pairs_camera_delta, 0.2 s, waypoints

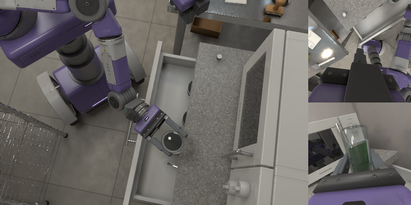R 62 118 806, 73 60 -33, -64 77 -2, 60. L 91 -231 753, 0 26 97, -83 54 -14, 0. Camera 1040, 0 -26 -97

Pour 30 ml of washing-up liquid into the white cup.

R: position x=+0 y=+0 z=-1 rotation rx=+0.0 ry=+0.1 rz=+0.0 grip=-10 | L: position x=+0 y=+0 z=+0 rotation rx=-0.1 ry=+0.1 rz=+0.0
